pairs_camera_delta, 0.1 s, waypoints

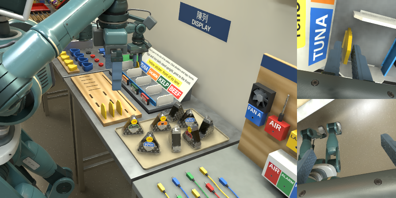R -88 -62 718, -7 86 50, 25 50 -83, 110. L -64 -197 1642, -6 86 50, -87 20 -45, 18. Base. Camera 725, 7 -86 -50

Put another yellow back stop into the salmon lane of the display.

L: position x=+1 y=-27 z=-21 rotation rx=+0.2 ry=-0.5 rz=+0.3 grip=+1 | base forward=+0 left=+0 turn_left=+0.0
